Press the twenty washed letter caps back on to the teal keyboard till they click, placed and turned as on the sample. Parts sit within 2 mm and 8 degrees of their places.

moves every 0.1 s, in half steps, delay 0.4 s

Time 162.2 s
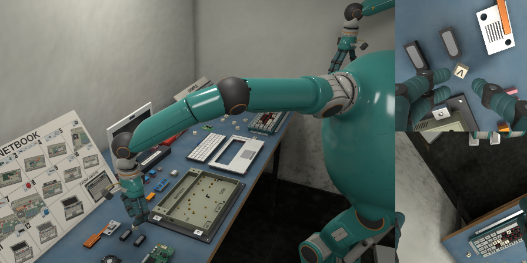C527 R654609600501600500418500442126t500425646i512574647m488574647e724528588 L454666441500600500436500577023t500521645i512480647m488481646e522575445

L502520500t500495500i500505500m500505500
L502536500
L500534500t500495500i500505500m500505500
L498520500t500495500i500505500m500505500
L500508500t500495500i500505500m500505500
Lt500495500i500505500m500505500
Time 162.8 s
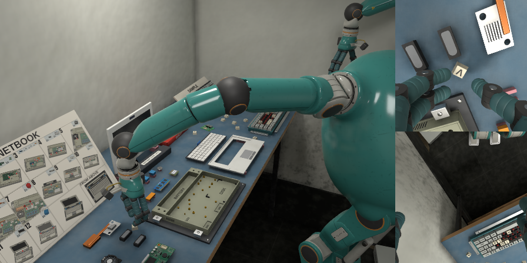C527 R654609600501600500418500442126t500425646i512574647m488574647e724528588 L455668442500600500436500577019t500518645i512482647m488483647e521577446

Lt500501500i500500499m500505500
Lt500501500m500505500
L500504500i500500499m500505500
Lt500497499i500503499m500501499
L500500500i500503500
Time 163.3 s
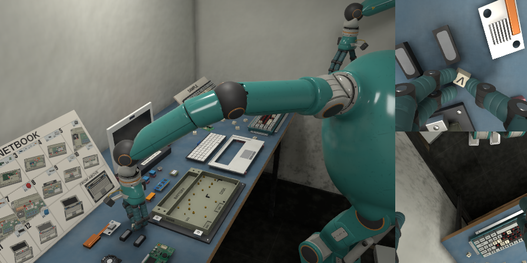C527 R654609600500600500418500442126t500425646i512574647m488574647e724528588 L454672442500600500436500577008t500514646i512487647m488489647e521578446

L500484500500502500500
L503460505500508500500t500497499
L514438523500524500500i500503499
L525428546500540500500
L543438572500552498500
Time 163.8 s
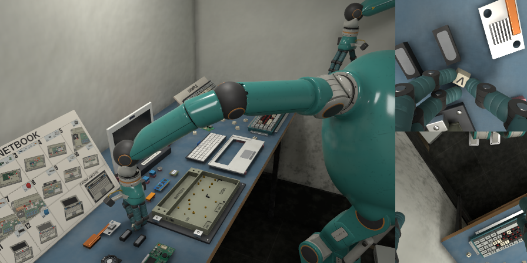C527 R654609600501600500418500442126t500425646i512574647m488574647e724528588 L454671441500600500436500577006t500513645i512487647m488494646e521577446

L559458592500560498500
L567472601500562500500
L571480604500562498500e524474484
L573486605500562498500e515488489
L573492603500562498500
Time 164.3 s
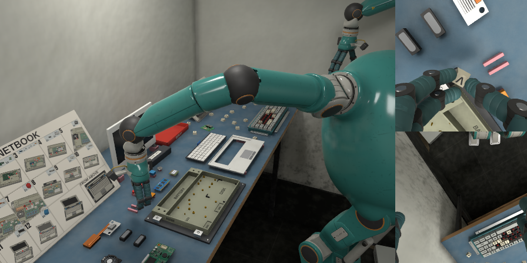C527 R654609600501600500418501442126t500425646i512574647m488574647e724528588 L462655454500600500466500594006t500513645i512487647m488493646e529562441

L573494603500562498500
L575494603500562498500
L575494603500562498500
L575496603500564498500
L575498601500562498500
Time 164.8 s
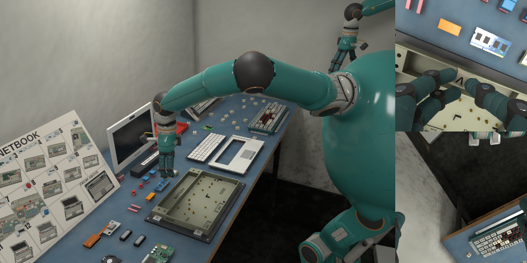C527 R654609600501600500418501442126t500425646i512574647m488574647e724528588 L481651482499600499525501597006t500513645i512487647m488493646e532558439

L575498601500562498500
L577498601500562498500
L578500599500562498500
L576500599500562498500e455554572
L575500601500562498500e457552589
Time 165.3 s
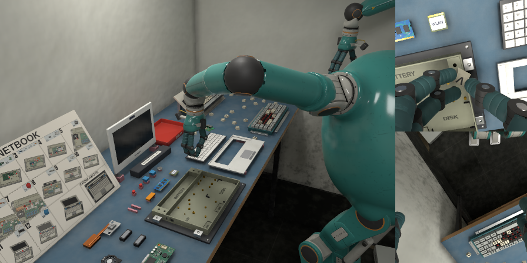C527 R654609600501600500418501442126t500425646i512574647m488574647e724528588 L502649510499600500575501566006t500513645i512487647m488493646e525565445

L577500601500562500500
L580504600500562500500
L578500599502562498500
L578502598500562498500
L578504598500562500500e507532628
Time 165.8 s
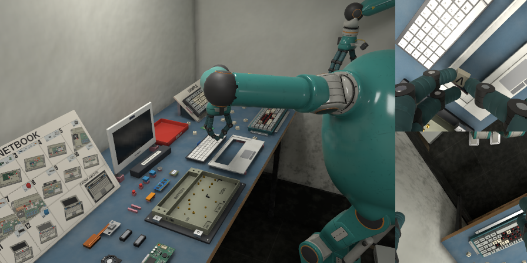C527 R654609599501600500418501442126t500425646i512574647m488574647e724528588 L524649538500600500599500512006t500513645i512487647m488493646e513580467

L580504600500562500500
L580504598500562500500
L580506596500562500500
L580506596500562500500
L582508596500564498500
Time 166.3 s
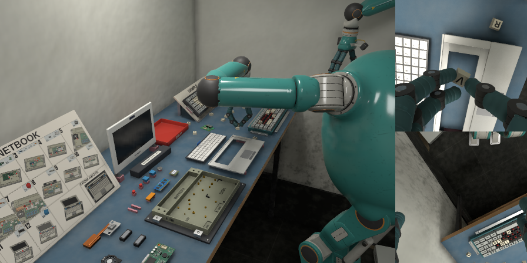C527 R654609600501600500418501442126t500425646i512574647m488574647e724528588 L546649565500600500588500453006t500513645i512487647m488493646e513591501

L584512597500564498500
L581516592502562500500
L574526578502556500500
L561536559502550498500
L538538534502538498500
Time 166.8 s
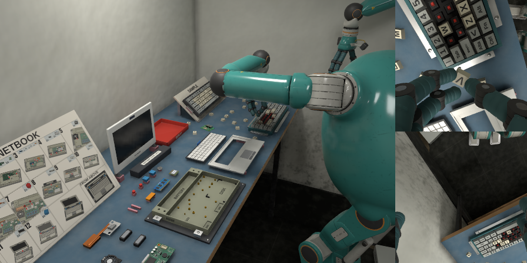C527 R654609600501600500418501442126t500425646i512574647m488574647e724528588 L569651592500600499546499411006t500513645i512487647m488493646e528595533

L516536511500528500500
L504522503
L500508500502504500500
hold
hold
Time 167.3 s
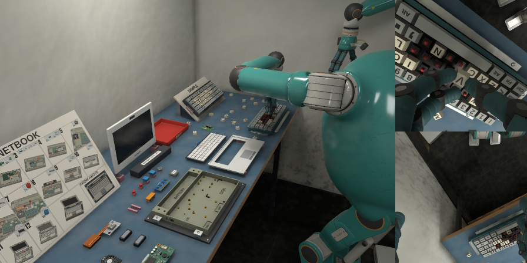C527 R654609600501600500418501442126t500425646i512574647m488574647e724528588 L585658607500600500505500400006t500513645i512487647m488493646e541598546

hold
hold
L500508498500508500500t500499500i500502499
L500514498500514500500t500501500i500501500
L500512498500510500500t500502500i500498500m500498500
Lt500503500i500497500m500497500
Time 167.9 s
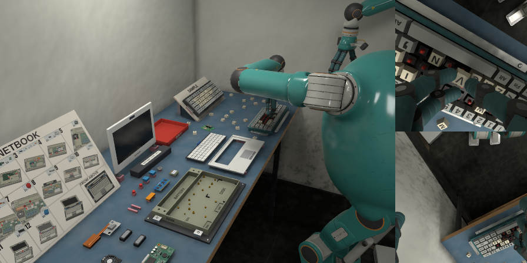C527 R654609600501600500418500442126t500425646i512574647m488574647e724528588 L585661608500600500498500400006t500513645i512487647m488493646e542600546

L500500500t500504500i500495500m500495500
L502498502502500500500t500506500i500494500m500490501
L505494505518500500500i500496500
L509490508531500496500m500493501
L507492506523500497500
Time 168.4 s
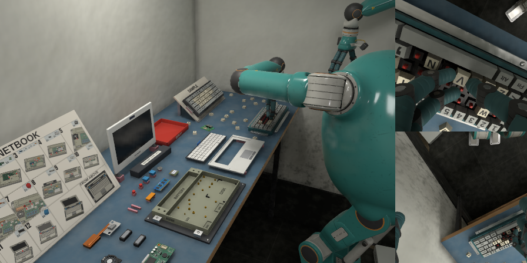C527 R654609600501600500418500442126t500425646i512574647m488574647e724528588 L585663607500600500491500400010t500515645i512485647m488491646e542601546

Lm500498500
L500500502502500500500
hold
L500500500
L502502511
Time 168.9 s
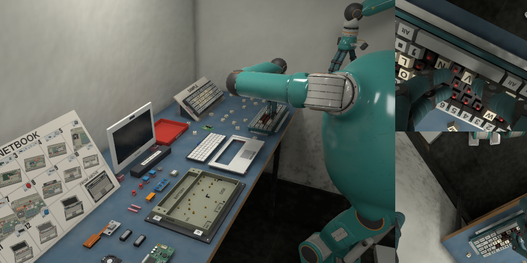C527 R654609599501600500418501442126t500425646i512574647m488574647e724528588 L587661609501599516491516402023t500521645i512480647m488481647e537601542

L501504523
L501506516
L501508504
L500522498
L500534498
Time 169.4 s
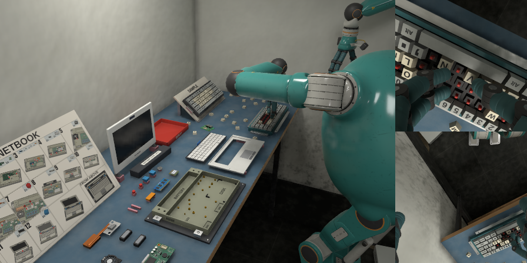C527 R654609599501600500418501442126t500425646i512574647m488574647e724528588 L587662611501599517491517402023t500521645i512480647m488481647e539601543

L500536498
hold
Lt500505504
Lt500506505
L501526504t500507505
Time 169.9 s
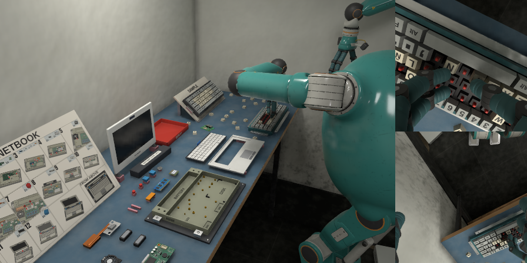C527 R654609599501600500418501442126t500425646i512574647m488574647e724528588 L587663611501599516491516402020t500518643i512480647m488481647e539602544

L497508505502496498500t500508506
L489490506500488500500t500509505
L460476506500470500500
L427468506498452500500t500506502
L407474508494438499500t500498499
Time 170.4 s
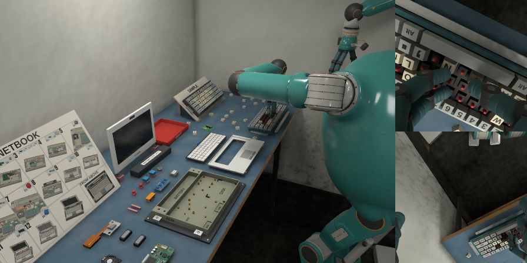C527 R654609599501600500418501442126t500425646i512574647m488574647e724528589 L587663611501599516491516402019t500517643i512480647m488481647e539602544

L396486509492430498500t500496498
L390494510493426496500
L390498510495424497500
L390504508495426495500t500499499
L393508507495428495500
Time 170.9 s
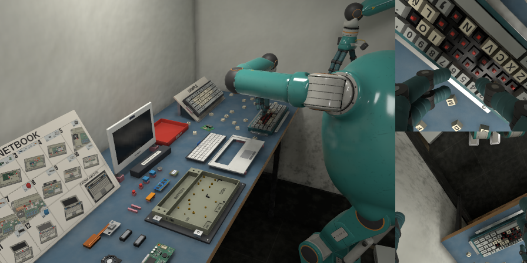C527 R654609599500600500418500442126t500425646i512574647m488574647e724528588 L573658613497599512525512404028t500525648i512480647m488481647e536598542

L405518507497432495500
L423526509499440496500
L452536505499454496500
L481536502498470498500
L494524501500484500500
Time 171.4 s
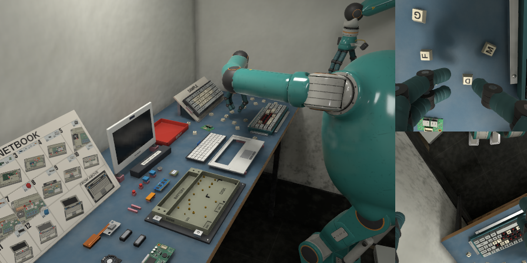C527 R654609599500600500418501442126t500425646i512574647m488574647e724528588 L540658616497600502586503448023t500521646i512480647m488481647e535597540

hold
hold
hold
hold
hold
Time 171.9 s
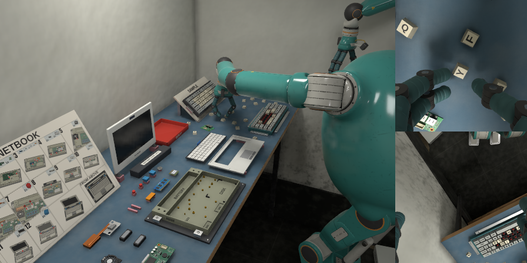C527 R654609600501600500418501442126t500425646i512574647m488574647e724528588 L531666617500600500597500478023t500521646i512480647m488481647e537601542

hold
L502502498
hold
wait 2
L498516500t500495500i500506500m500505500
L498532500
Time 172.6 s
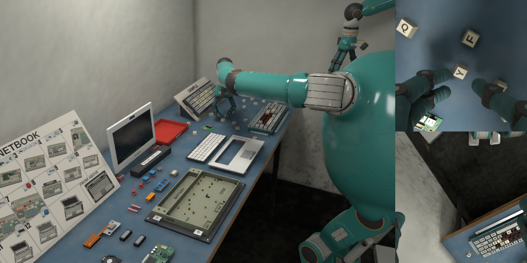C527 R654609600501600500418500442126t500425646i512574647m488574647e724528588 L531666616500600500597500478023t500521646i512480647m488481647e537601542

L500530500t500495500i500506500m500505500
L498518502500498500500t500495500i500506500m500506500
L500508500t500495500i500506500m500505500
Lt500495500i500506500m500506500
Lt500501500i500502499m500506500
Lm500506500
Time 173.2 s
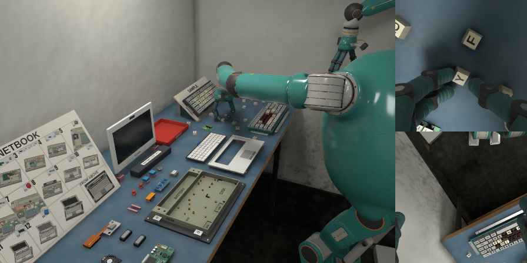C527 R654609600501600500418500442126t500425646i512574647m488574647e724528588 L531670616500600500597500478014t500516646i512485647m488485647e538603542

Lt500497499i500504499m500501499
Lt500496499i500505499m500500499
L502504500
L502488498
L506466499
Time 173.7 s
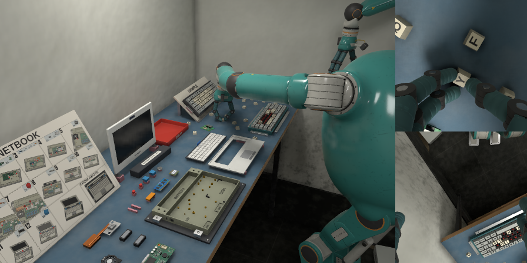C527 R654609599501600500418500442126t500425646i512574647m488574647e724528588 L531671617500600500598500479006t500514646i512487647m488493647e538603542

L522446500500496500500
L545442499500492500500
L572456498500490500500
L592474500500488500500
L600488500498488500500
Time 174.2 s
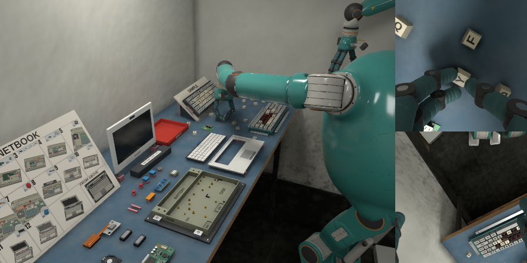C527 R654609600501600500418501442126t500425646i512574647m488574647e724528588 L532666617500600500598500479005t500513646i512487648m488493646e536600542

L602494500498490498500
L602498500500490498500
L600502500500488500500
L590506500500488500500
L578510499500490500500
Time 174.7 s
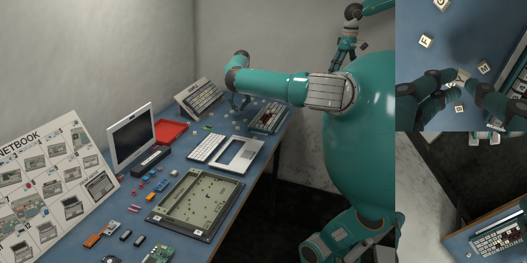C527 R654609600501600500418500442126t500425646i512574647m488574647e724528588 L554657616500600500599500489005t500513646i512488648m488493646e538598543

L553518501500494500500
L529524500500496498500
L511516498
L502504500500500500500
hold
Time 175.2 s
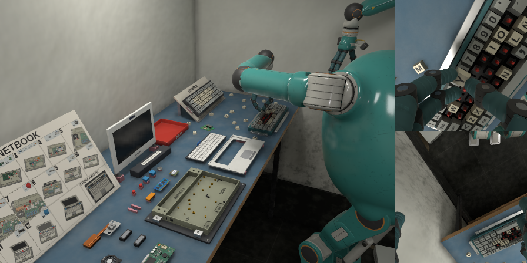C527 R654609600501600500418501442126t500425646i512574647m488574647e724528588 L579658616500600500600500499005t500513646i512488648m488493646e545600549

hold
L500510500500508500500i500504499
L498516500500516500500t500499500i500501500
L498514500500512500500t500501500i500499500m500499500
Lt500502500i500498500m500497500
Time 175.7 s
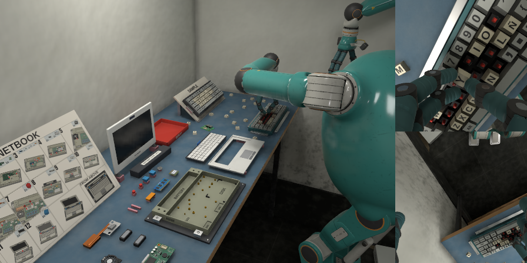C527 R654609600501600500418501442126t500425646i512574647m488574647e724528588 L581661616500600500600500500005t500513646i512488648m488493646e546601549

Lt500504500i500496500m500496500
L500500500500500502500t500504500i500495500m500495500
L495494505500500518500t500507500i500491500m500490501
L492490511502500531500t500504499i500492499
L496490509503500525500i500497499
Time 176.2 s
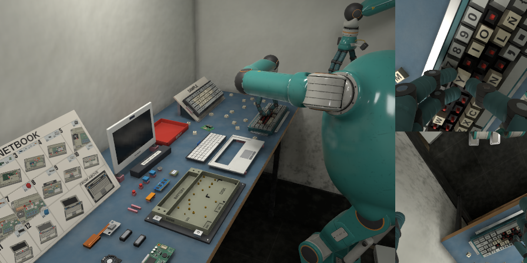C527 R654609599501600500418500442126t500425646i512574647m488574647e724528588 L581663616500600500600500492008t500515646i512487648m488492646e546602549

Lm500497500
Li500502500
hold
L498500500
L488502498t500500501
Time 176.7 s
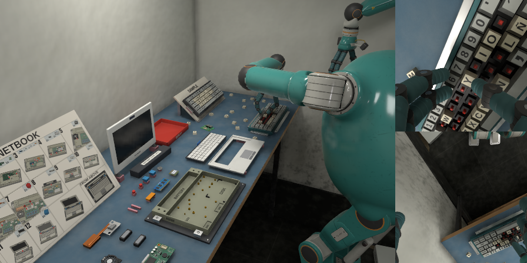C527 R654609600501600500418500442126t500425646i512574647m488574647e724528588 L580662617484599502598516492023t500520645i512479647m488482647e550599552

L480506498
L484508499
L494510499
L500524498
L500538498
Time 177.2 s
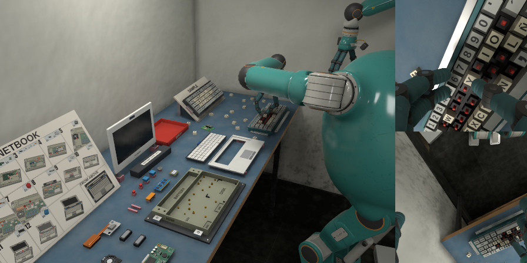C527 R654609600501600500418500442126t500425646i512574647m488574647e724528588 L578662617483599502598517492023t500521645i512481647m488481647e549599551

L494536499
Lt500507503
Lt500509504
L488528498t500511505
L488526498497498504500t500512506e502518498
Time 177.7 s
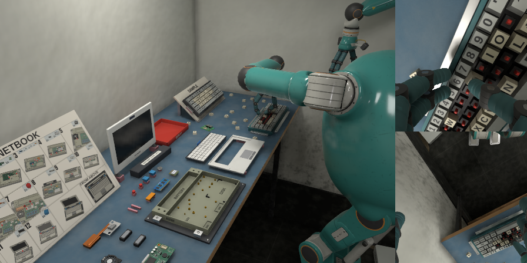C527 R654609599500600500418500442126t500425646i512574647m488574647e724528588 L578664617484599503598516492017t500515643i512481647m488481647e549600551

L488516498497496504500t500514506
L488504498498490502500t500514507
L484486497498474500500t500514506
L480472496501456496500t500512504
L464468497504442493500
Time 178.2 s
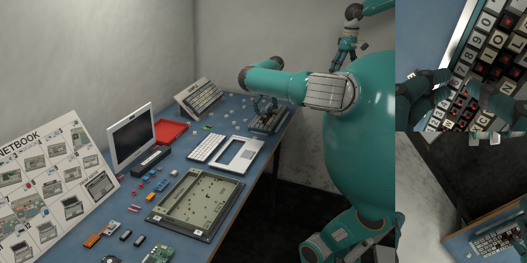C527 R654609599501600500418500442126t500425646i512574647m488574647e724528589 L578664617485599502599515493017t500515642i512481647m488481647e549601551

L446476495504434491500t500495498
L440496492504432491500t500492497
L440510492504432491500t500492497
L455526493506436493500
L472536496505444495500
